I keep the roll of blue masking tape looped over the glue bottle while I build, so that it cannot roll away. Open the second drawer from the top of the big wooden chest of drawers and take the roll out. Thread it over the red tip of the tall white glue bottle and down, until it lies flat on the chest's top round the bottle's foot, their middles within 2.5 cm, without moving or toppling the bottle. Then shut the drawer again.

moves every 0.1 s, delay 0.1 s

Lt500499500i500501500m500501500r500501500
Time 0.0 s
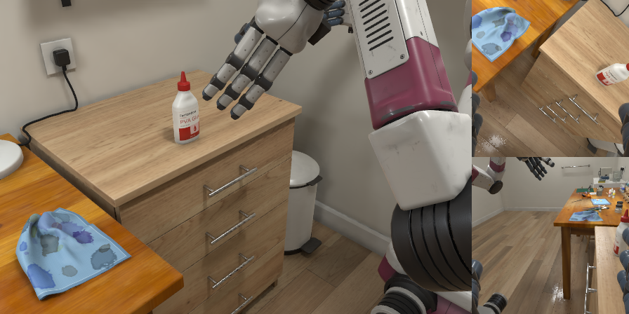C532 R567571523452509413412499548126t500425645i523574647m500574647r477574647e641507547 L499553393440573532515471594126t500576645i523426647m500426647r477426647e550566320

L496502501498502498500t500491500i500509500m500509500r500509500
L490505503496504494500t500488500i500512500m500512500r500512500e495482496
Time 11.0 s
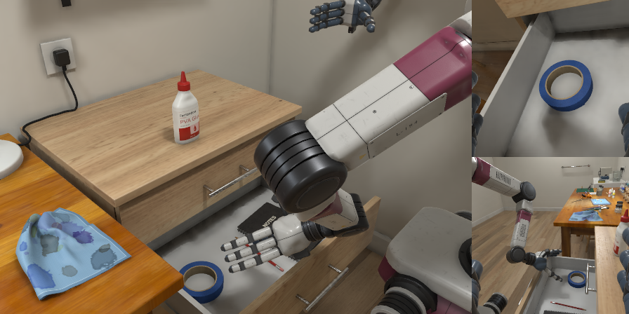C532 R567571523452509413412499548126t500425645i523574647m500574647r477574647e641507547 L503668422415552513538542582126t500576645i523426646m500426646r477426646e520580368

L474523510510484498500e507516515
L474522510510484498500
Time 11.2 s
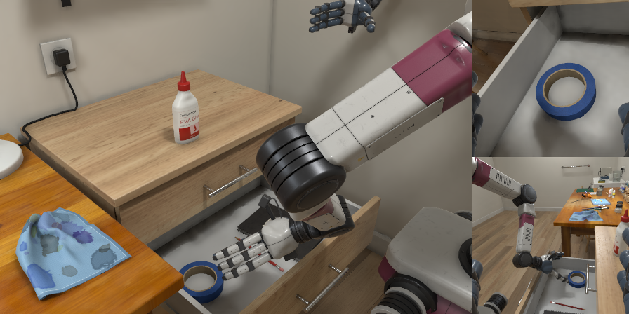C532 R567571523452509413412499548126t500425645i523574647m500574647r477574647e641507547 L498673424415552507528535589126t500576645i523426646m500426646r477426646e521583372

L475520509510484498500
L477518509510486498500
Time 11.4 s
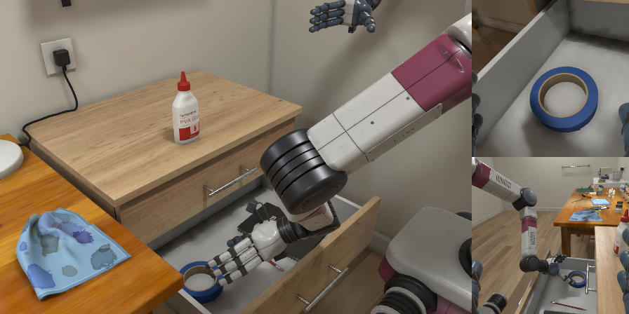C532 R567570523452509413412499548126t500425645i523574647m500574647r477574647e641507547 L492678425415552501518528594126t500576645i523426646m500426646r477426646e523586375

L479516508508487498500
L483512506506490499500
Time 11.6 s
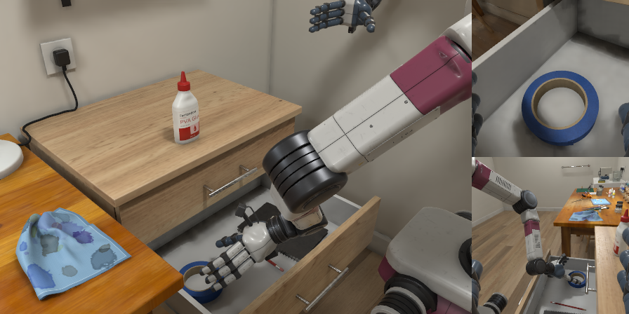C532 R567571523452509413412499548126t500425645i523574647m500574647r477574647e641507547 L487682427415553496508521598126t500576645i523426646m500426646r477426646e524589379

L487509505505493499500
L493505503503496499500
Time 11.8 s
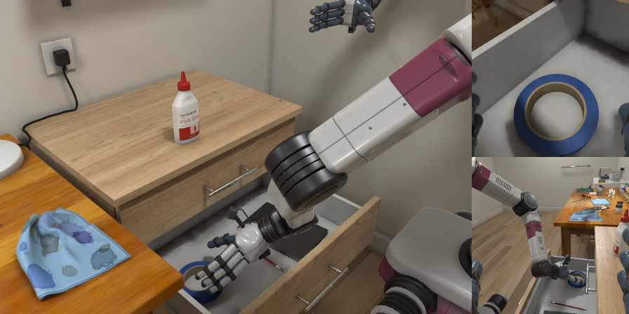C532 R567571523452509413412499548126t500425645i523574647m500574647r477574647e641507547 L484684428416554492501517599126t500576645i523426646m500426646r477426646e525591382

L498502501
L500500500
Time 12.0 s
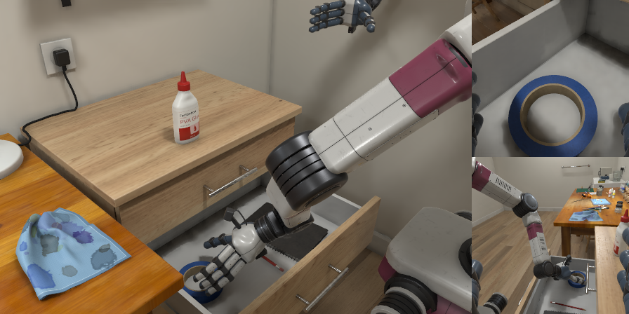C532 R567571523452509413412499548126t500425645i523574647m500574647r477574647e641507547 L483685429417555491499515599126t500576645i523426646m500426646r477426646e526591384

hold
hold
L496508500
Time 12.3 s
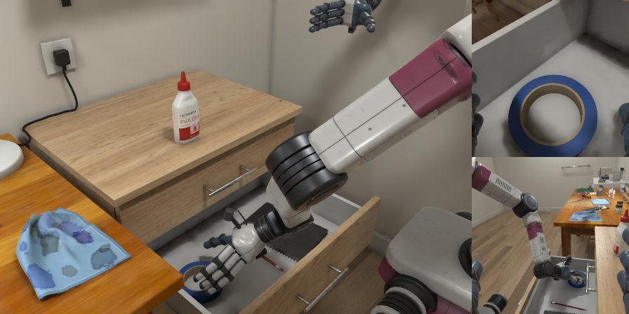C532 R567571523452509413412499548126t500425645i523574647m500574647r477574647e641507547 L483685429417555491499515599126t500576645i523426646m500426646r477426646e526591384

L492516500
L491521500
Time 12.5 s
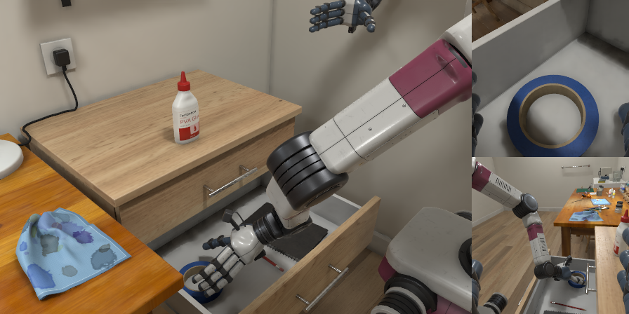C532 R567570523452509413412499548126t500425645i523574647m500574647r477574647e641507547 L482687429417555491499515599126t500576645i523426646m500426646r477426646e526592384

L492520499
L493517499
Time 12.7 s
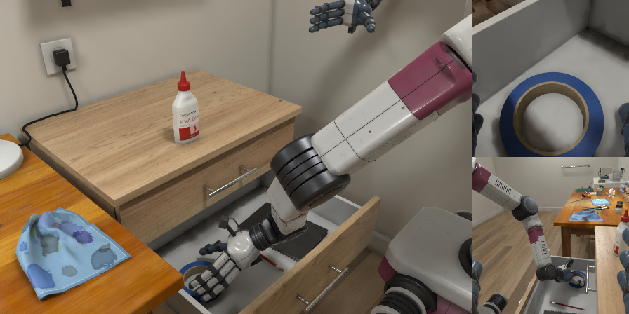C532 R567571523452509413412499548126t500425645i523574647m500574647r477574647e641507547 L480690429417555491499515599126t500576645i523426646m500426646r477426646e528594387

L494513500
L497507500
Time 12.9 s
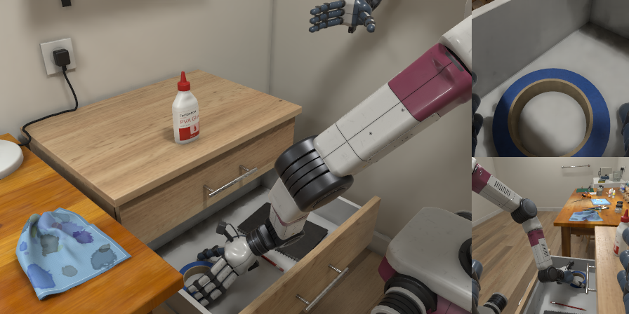C532 R567570523452509413412499548126t500425645i523574647m500574647r477574647e641507547 L478695428417554491499515599126t500576645i523426646m500426646r477426646e530596389

hold
hold
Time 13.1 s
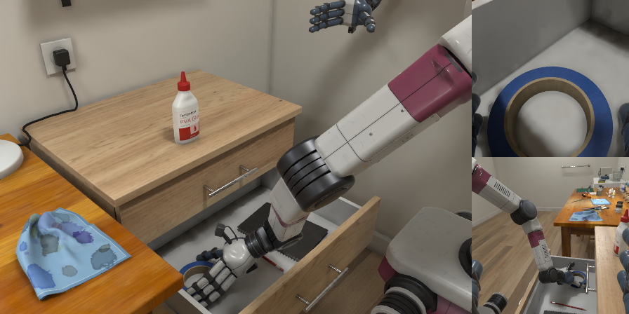C532 R567571523452509413412499548126t500425645i523574647m500574647r477574647e641507547 L478696429417555491499515599126t500576645i523426646m500426646r477426646e531597390

Lt500495500i500505500m500505500r500505500
Lt500487500i500512500m500512500r500512500
Lt500488500i500512500m500512500r500512500
Lt500490500i500510500m500510500r500510500
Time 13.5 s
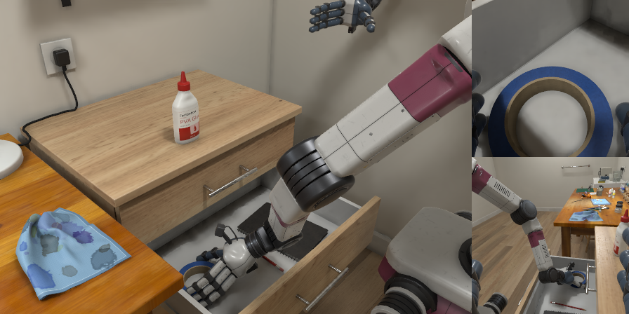C532 R567571523452509413412499548126t500425645i523574647m500574647r477574647e641507547 L478696428417555491499515599120t500570645i523432647m500432647r477432647e531597390

Lt500500501i500501500m500500501r500500501
Lt500490502i500504501m500504501r500505501
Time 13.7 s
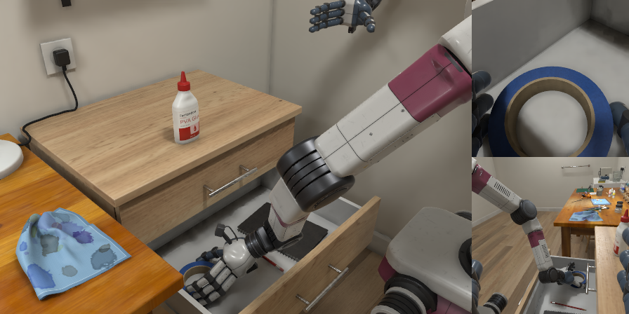C532 R567571523452509413412499548126t500425645i523574647m500574647r477574647e641507547 L478696428417555491499515599106t500563645i523439647m500439647r477439647e531597390

Lt500477503i500511502m500511502r500512502
Lt500469501i500515502m500516501r500516501
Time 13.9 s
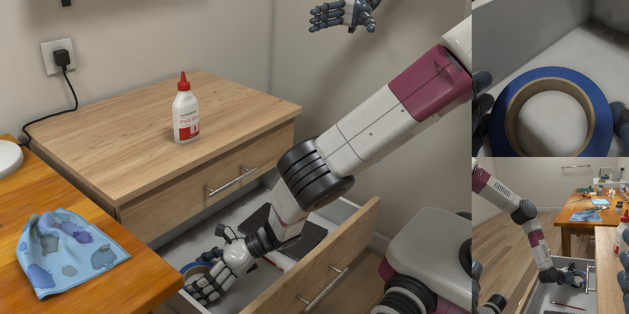C532 R567571523452509413412499548126t500425645i523574647m500574647r477574647e641507547 L478696428417555491499515599107t500563646i523439647m500439648r477439647e531597390

L500499500t500474500r500518502
L500494500t500475499i500509500m500510500r500524501
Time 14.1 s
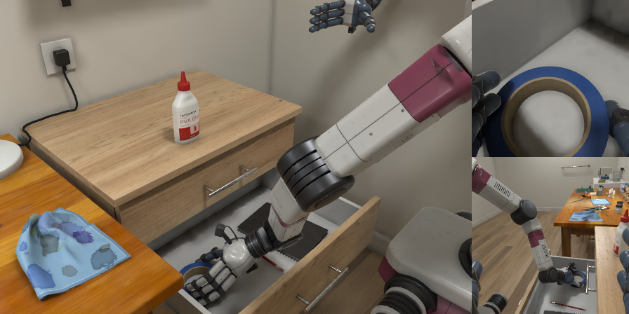C532 R567571523452509413412499548126t500425645i523574647m500574647r477574647e641507547 L478696428417555491499515599094t500557647i523448648m500445648r477437647e531597390

L501488498t500480499i500504499r500524501
L506484494t500485499i500499499m500508500r500517501
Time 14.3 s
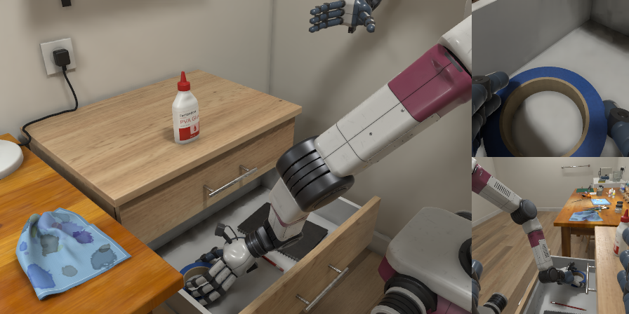C532 R567571523452509413412499548126t500425645i523574647m500574647r477574647e641507547 L478696428417555491499515599094t500556647i523453649m500445648r477437647e530597390

L511482489t500491500i500494500m500505500r500514502e492491479
L513482487t500495500i500492500m500501500r500511502
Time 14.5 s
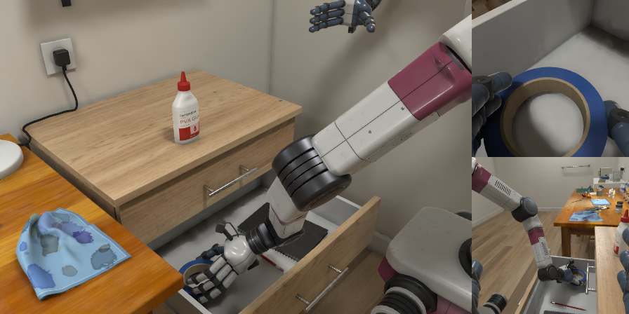C532 R567571523452509413412499548126t500425645i523574647m500574647r477574647e641507547 L479692427417555491499515599094t500557646i523456648m500445648r477437646e528594387

L513484487t500497500i500492499m500499499r500509501
L508490492t500499500i500494499m500498499r500508501
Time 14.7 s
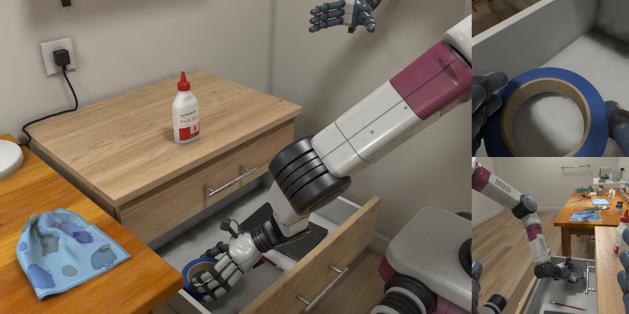C532 R567571523452509413412499548126t500425645i523574647m500574647r477574647e641507547 L482688425417555491499515599095t500558646i523451648m500445648r477437646e527592382

Lt500500499i500495499m500497499r500507501
Lt500501500i500496499m500496500r500506501
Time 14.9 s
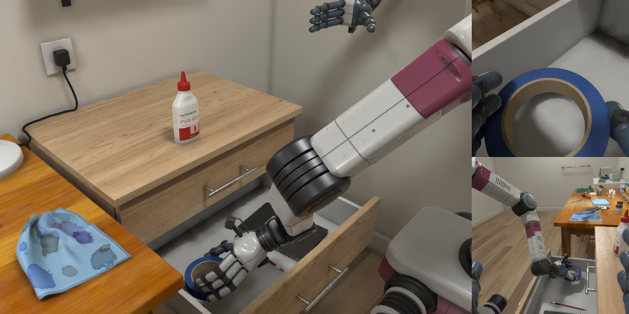C532 R567570523452509413412499548126t500425645i523574647m500574647r477574647e641507547 L484685423417555491499515599096t500559646i523447648m500445647r477438646e526591379

Lm500498500r500505501
Li500498500r500504501
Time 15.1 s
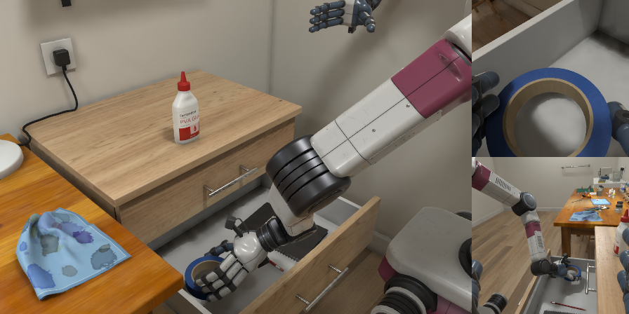C532 R567571523452509413412499548126t500425645i523574647m500574647r477574647e641507547 L484685423417555491499515599100t500561645i523445647m500443647r477439646e526591379

L501492501t500499500i500498500
L503478503500501500500
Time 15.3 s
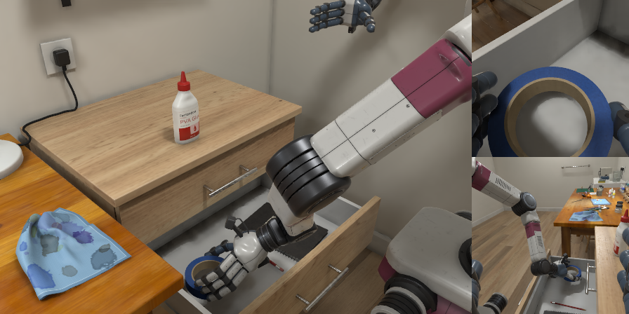C532 R567570523452509413412499548126t500425645i523574647m500574647r477574647e641507547 L484685423417555491499515599103t500562645i523443647m500442647r477440646e526591379

L503463504500502500500t500496501i500501500m500501500r500504501
L503454503500503500500t500494501i500502500m500502500r500505501
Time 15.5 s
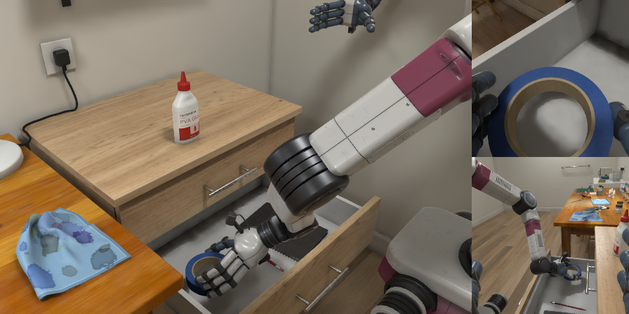C532 R567571523452509413412499548126t500425645i523574647m500574647r477574647e641507547 L484683423417555491499515599103t500562645i523442647m500442647r477440647e524588378

L502448503500503501500t500492501i500503500m500503500
L502446503500503501500t500493501r500506500e490472477
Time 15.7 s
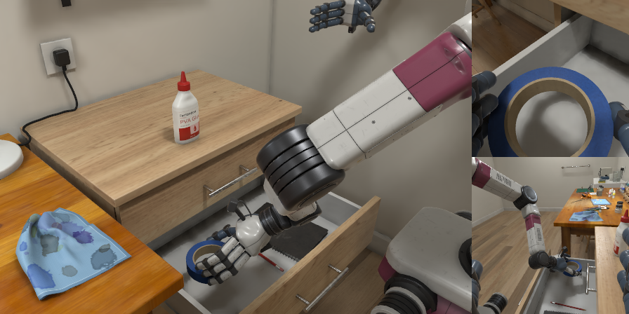C532 R567570523452509413412499548126t500425645i523574647m500574647r477574647e641507547 L485672424417555494502515599101t500562645i523443647m500443647r477440647e521583374

L500444503500504501500t500493501i500503501m500503501r500508501e492472476
L499444503500504500500t500495500i500502500m500502500r500507500e493471477
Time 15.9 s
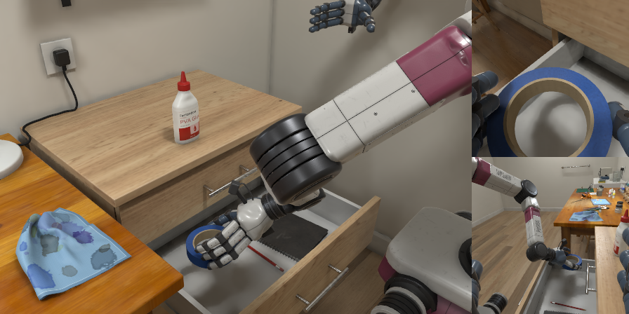C532 R567571523452509413412499548126t500425645i523574647m500574647r477574647e641507547 L486661425416555496504515599099t500561645i523444647m500444647r477439646e519577369

L498444504500504500500t500496500i500501500m500501500r500506501
L495444505500504501500t500497501i500499500m500499500
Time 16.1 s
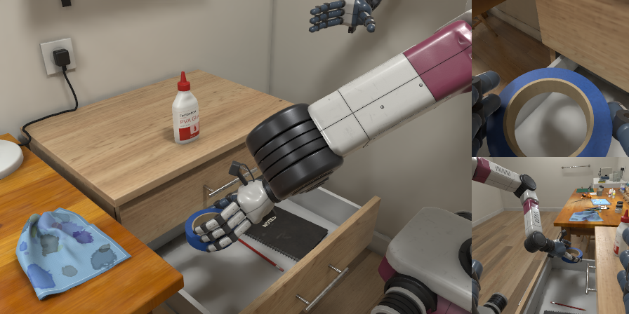C532 R567571523452509413412499548126t500425645i523574647m500574647r477574647e641507547 L486649425416555498508515599098t500561645i523446647m500445647r477440646e517570364

L494445507500504501500t500498501i500498500m500498500r500505501
L492445509500503500500
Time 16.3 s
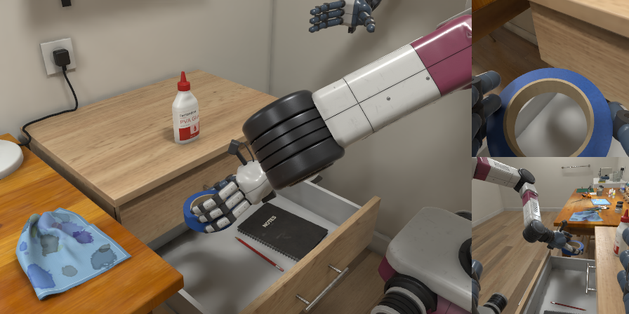C532 R567571523452509413412499548126t500425645i523574647m500574647r477574647e641507547 L485637426416555501511515598098t500561645i523446647m500446647r477439646e516564360

L490445510500503500500t500498500i500498500
L489446511500504501500
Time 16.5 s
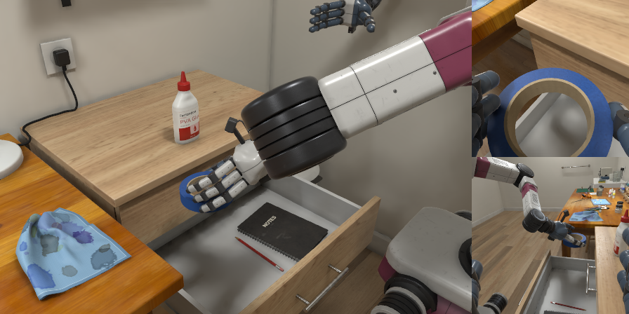C532 R567571523452509413412499548126t500425645i523574647m500574647r477574647e641507547 L483625428416555503513514598100t500562645i523445647m500444647r477440646e515558357

L488447513500504501500t500498500r500504501e500483491
L487447515500504500500
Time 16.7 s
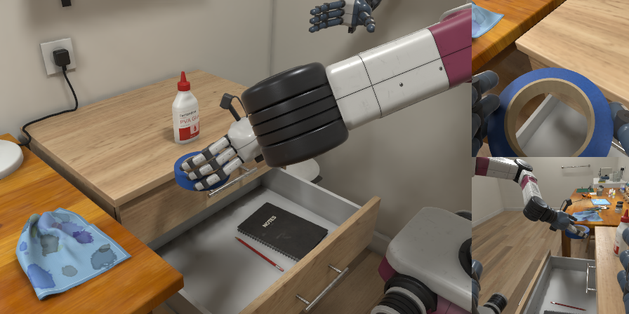C532 R567571523452509413412499548126t500425645i523574647m500574647r477574647e641507547 L481614431416555505516514598100t500562645i523444647m500444647r477440646e515553355

L486448516500504500500
L487449519500505501500
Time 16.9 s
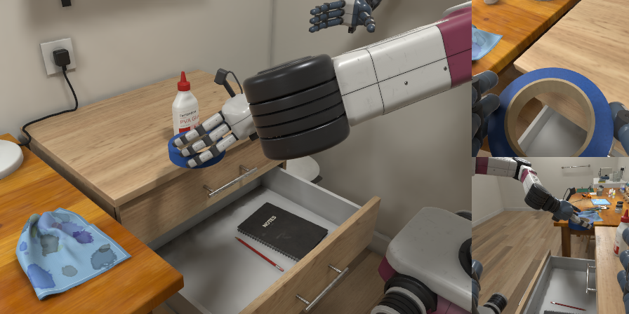C532 R567571523452509413412499548126t500425645i523574647m500574647r477574647e641507547 L478603434417555508519515597100t500562645i523444647m500444647r477440646e515550353

L488450522500506501500
L488452525500507500500t500497501
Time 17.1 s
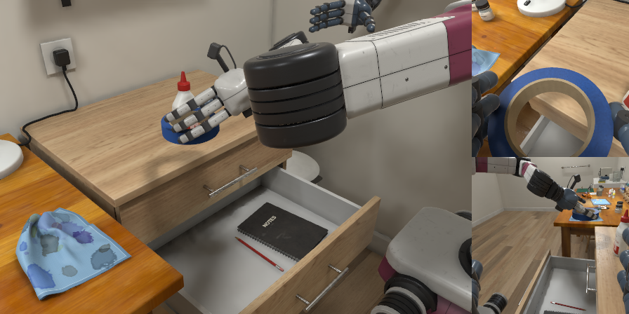C532 R567570523452509413412499548126t500425645i523574647m500574647r477574647e641507547 L476592437417555510522515596100t500562645i523444647m500444647r477440646e515547353

L489455530501508500500
L491460536501509501500e492493520
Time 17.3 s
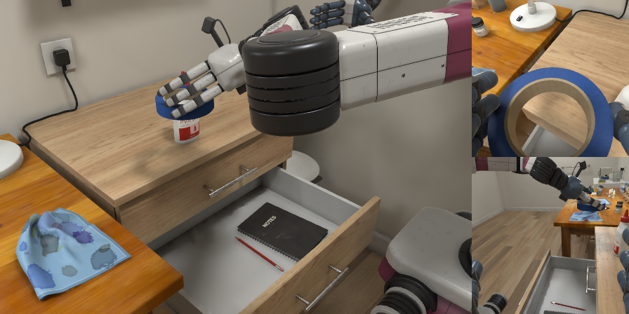C532 R567571523452509413412499548126t500425645i523574647m500574647r477574647e641507547 L473582443418555514527515595100t500562645i523444647m500444647r477440646e514543355

L493470543500509501500t500496501e490497528
L495483549500510500500i500501500r500505501e490499534
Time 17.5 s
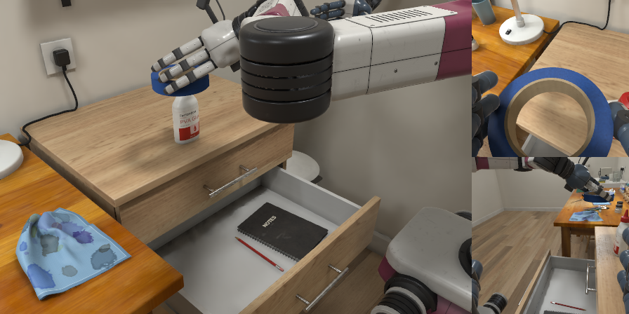C532 R567570523452509413412499548126t500425645i523574647m500574647r477574647e641507547 L471573450418554520533514593100t500562645i523444647m500444647r477440647e512542359

L497496548500509500500t500495501m500501500
L499507543500508501500
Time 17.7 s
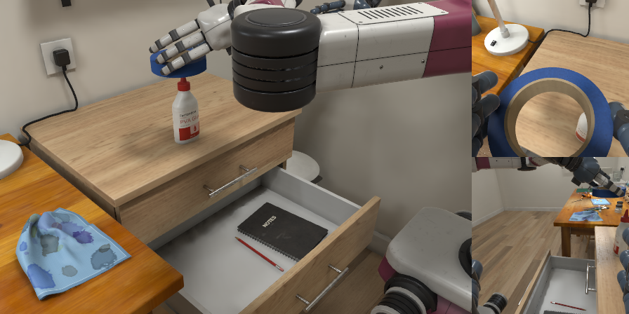C532 R567571523452509413412499548126t500425645i523574647m500574647r477574647e641507547 L470569461420555525539515591100t500562645i523444647m500444647r477440647e510541366

L500513535501507501500
L500514526501505500500t500496500
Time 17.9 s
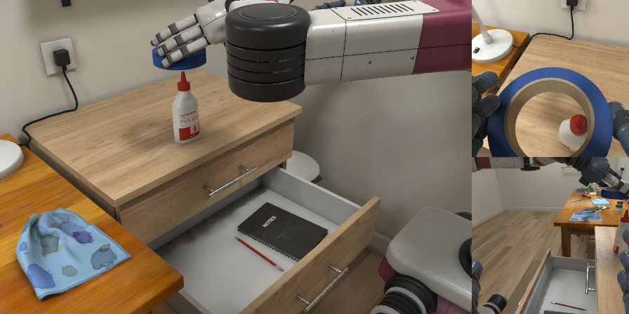C532 R567571523452509413412499548126t500425645i523574647m500574647r477574647e641507547 L469570470422555530544515588099t500561645i523444647m500444647r477440647e508542373

L500510516500503500500
hold
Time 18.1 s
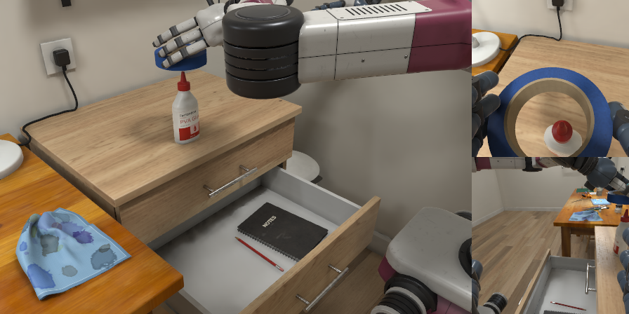C532 R567571523452509413412499548126t500425645i523574647m500574647r477574647e641507547 L469573476423554533547515587099t500561645i523444647m500445647r477440647e507543377

hold
Lt500497501m500499500
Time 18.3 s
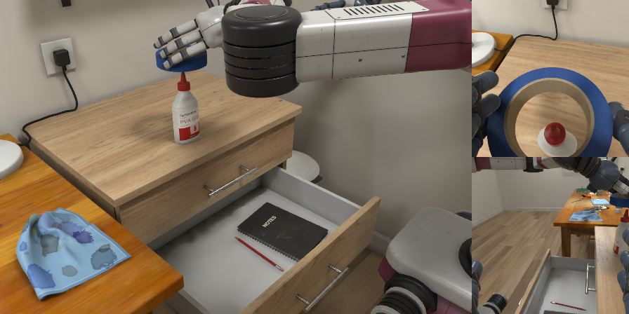C532 R567571523452509413412499548126t500425645i523574647m500574647r477574647e641507547 L469574478423554534548515586099t500561645i523444647m500445647r477440647e507543379

L500501500t500498500i500499499r500504500
L500502500
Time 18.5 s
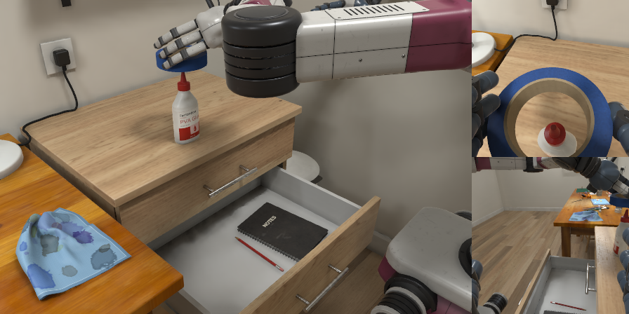C532 R567570523452509413412499548126t500425645i523574647m500574647r477574647e642507547 L469574478423554534548515586099t500561645i523444647m500444647r477440647e507543379

L500510500t500498500
L500518500i500499500
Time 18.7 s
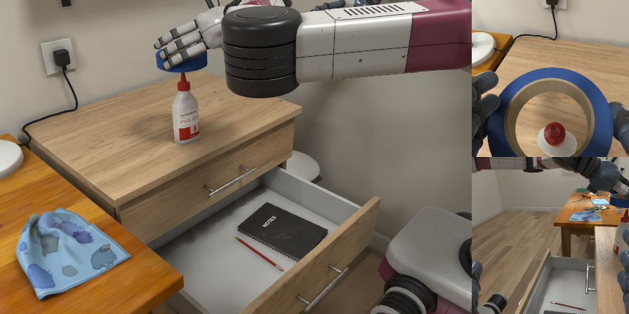C532 R567571523452509413412499548126t500425645i523574647m500574647r477574647e641507547 L469574478423554534548515586100t500562645i523444647m500444647r477440646e507544379

L500526501501500500500
L500529502e501515501
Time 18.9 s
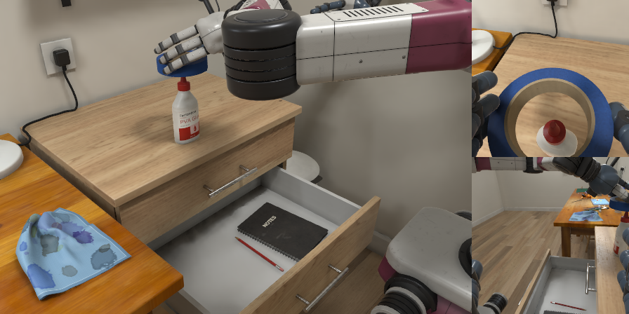C532 R567570523452509413412499548126t500425645i523574647m500574647r477574647e641507547 L469577478423554534548515586100t500562645i523444646m500444647r477440646e507545379

L500531501e502516501
L500532500t500498500
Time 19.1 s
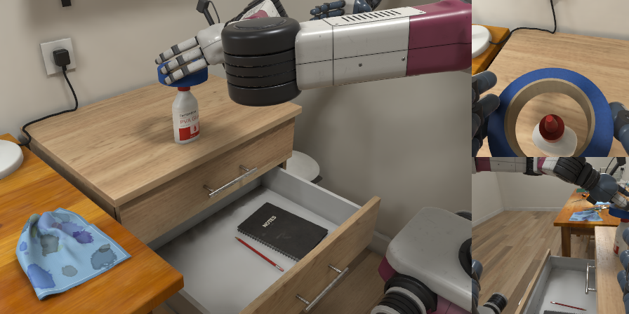C532 R567571523452509413412499548126t500425645i523574647m500574647r477574647e641507547 L469584478423554534548514586100t500562645i523443647m500444647r477440646e508548379

L500532500
L501533500
